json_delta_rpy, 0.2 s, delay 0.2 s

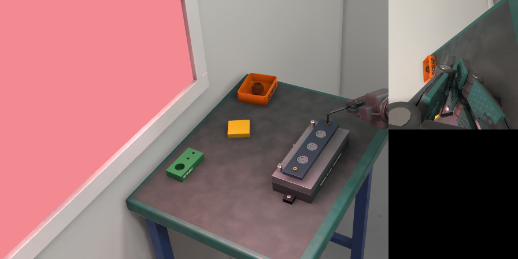R 676 -158 909, 78 -40 -49, -44 21 -87, 4. Camera 119 808 1746, 61 -48 -62, -69 -71 -13

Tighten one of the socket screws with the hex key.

{"arm": {"position": {"x": 2.9, "y": -1.3, "z": 3.9}, "rotation": {"roll": 0.1, "pitch": 0.0, "yaw": 1.6}, "grip": 0.00}}
